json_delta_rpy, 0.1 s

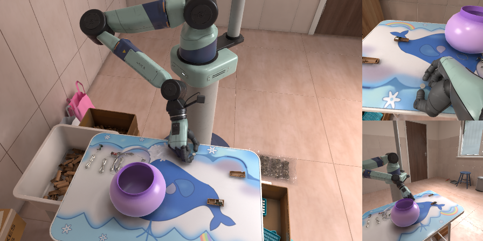R 266 305 -3, -28 46 -84, 86 51 0, 11, tips 18 28 107, 18 65 108, 7 43 74, -10 40 66, -21 39 59. Camera 649 739 802, -40 -54 -74, -81 59 1

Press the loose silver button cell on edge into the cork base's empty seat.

{"arm": {"grip": 0.04, "thumb": {"thumb_x": 0.0, "thumb_y": 1.0, "thumb_z": 0.0}}}
